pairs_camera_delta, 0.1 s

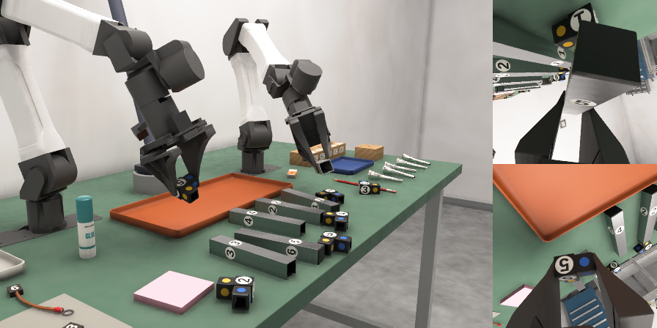R -111 34 809, 44 88 16, 67 -45 59, 46. L 163 4 984, 20 71 -68, 94 -34 -8, 24. Camera 1103, 1 -98 -22

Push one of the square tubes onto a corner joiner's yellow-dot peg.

R: position x=+10 y=-8 z=+15 rotation rx=+5.4 ry=-12.7 rz=-5.7 grip=-10 | L: position x=-23 y=-3 z=-16 rotation rx=-0.9 ry=+15.3 rz=-3.8 grip=-10
